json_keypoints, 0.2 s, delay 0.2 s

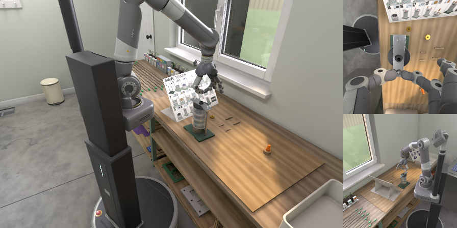R 401 -227 289, 0 -1 -100, 94 -34 0, 8, tips 0 -19 158, 30 100 173, 0 13 160, -30 99 174. Base. Camera -479 -742 780, 64 55 -53, 65 -76 0
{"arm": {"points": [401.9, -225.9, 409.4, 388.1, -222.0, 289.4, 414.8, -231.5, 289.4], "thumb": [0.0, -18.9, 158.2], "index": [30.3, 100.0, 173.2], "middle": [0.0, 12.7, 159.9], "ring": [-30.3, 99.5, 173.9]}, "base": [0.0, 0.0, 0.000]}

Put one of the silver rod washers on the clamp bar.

{"arm": {"points": [423.3, -159.1, 370.8, 413.3, -155.8, 250.9, 432.1, -162.4, 250.8], "thumb": [0.0, -16.5, 156.2], "index": [30.3, 99.6, 173.4], "middle": [0.0, 8.6, 157.0], "ring": [-30.3, 99.6, 173.8]}}
